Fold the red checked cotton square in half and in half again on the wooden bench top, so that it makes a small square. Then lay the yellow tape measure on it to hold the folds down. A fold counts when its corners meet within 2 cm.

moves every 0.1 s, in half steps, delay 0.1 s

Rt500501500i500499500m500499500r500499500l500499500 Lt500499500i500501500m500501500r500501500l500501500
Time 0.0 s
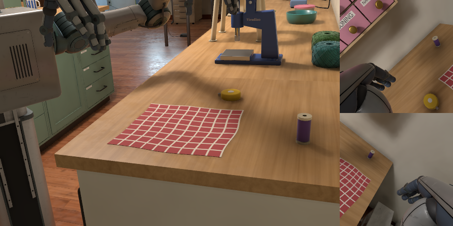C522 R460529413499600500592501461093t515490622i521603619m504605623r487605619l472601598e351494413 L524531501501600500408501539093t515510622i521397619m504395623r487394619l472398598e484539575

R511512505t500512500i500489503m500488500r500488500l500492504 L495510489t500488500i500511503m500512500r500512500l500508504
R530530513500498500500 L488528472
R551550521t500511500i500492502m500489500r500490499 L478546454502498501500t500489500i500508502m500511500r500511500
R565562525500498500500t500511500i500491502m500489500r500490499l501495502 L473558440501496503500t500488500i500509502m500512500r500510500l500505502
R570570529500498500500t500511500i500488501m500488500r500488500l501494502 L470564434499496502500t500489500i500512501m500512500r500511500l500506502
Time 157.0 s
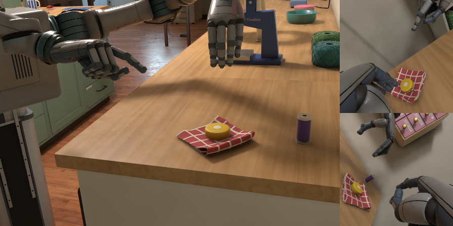C522 R471556427548578460584446496000t533577595i529610616m505529574r492526568l481528565e355492416 L524551460500600500516500599073t515497622i522408622m504408623r487407620l472408603e494532555

Rt491442529i494495503m499536544r497521542l498511525
Rt485425520i494494503m499566543r494552551l493540540
Rt487443507r497573534l489563530
Rt490464498i498498501m499542506r498560511l492558511
Rt495485497m500520498r501527500l500534496
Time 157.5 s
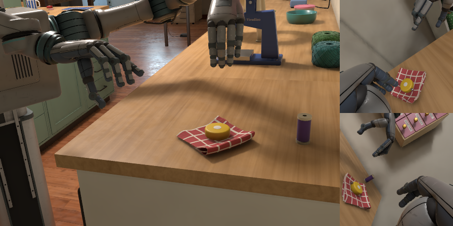C522 R471556427548578460584446496074t520505625i522604619m504585624r487572622l472562605e355492416 L524551460500600500516500599073t515497622i522408622m504408623r487407620l472408603e494532555

Rr500511498l502514495
Rr500505498l501507496
Rl500505497
hold
Rl500500501
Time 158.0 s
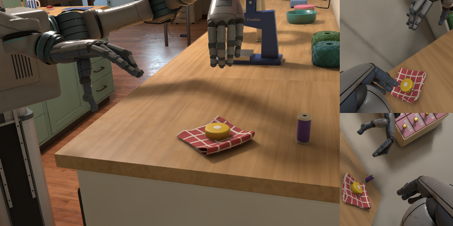C522 R471556427548578460584446496093t515490622i521603619m504605623r487605620l472600599e355492416 L524551460500600500516500599073t515497622i522408622m504408623r487407620l472408603e494532555

hold
hold
Rl500501499
hold
hold
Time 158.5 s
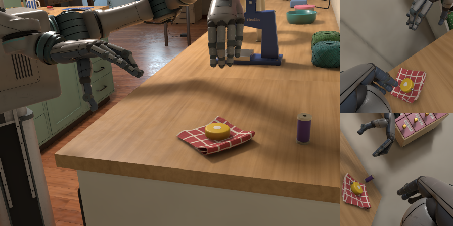C522 R471556427548578460584446496093t515490622i521603619m504605623r487606620l472601599e355492416 L524551460500600500516500599073t515497622i522408622m504408623r487407620l472408603e494532555

hold
hold
hold
hold
hold
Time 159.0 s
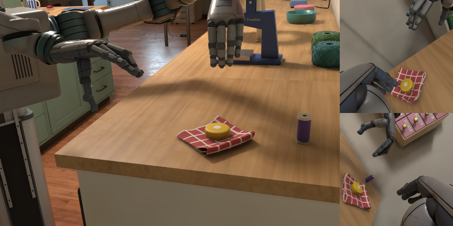C522 R471556427548578460584446496093t515490622i521603619m504605623r487606620l472601598e355492416 L524551460500600500516500599073t515497622i522408622m504408623r487407620l472408603e494532555

done
